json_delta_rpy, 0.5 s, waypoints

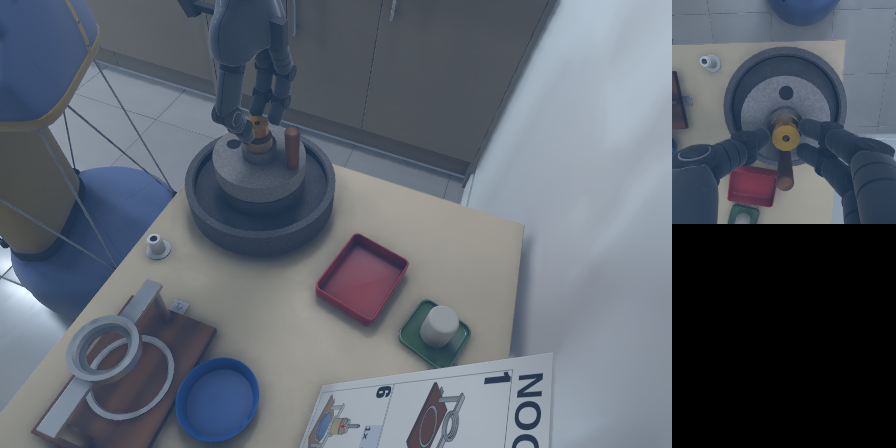R 607 -394 178, 0 0 -100, 44 90 0, 30, tips 0 -27 177, 15 25 178, -15 25 178. Camera 678 -870 577, 7 60 -80, 100 -2 8

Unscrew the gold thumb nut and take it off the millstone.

{"arm": {"position": {"x": -1.2, "y": 1.0, "z": -0.8}, "rotation": {"roll": -0.2, "pitch": 0.4, "yaw": -35.7}, "grip": 0.12, "thumb": {"thumb_x": 0.0, "thumb_y": 6.0, "thumb_z": 0.0}, "index": {"index_x": 0.0, "index_y": -3.8, "index_z": 0.0}, "middle": {"middle_x": 0.0, "middle_y": -3.8, "middle_z": 0.0}}}
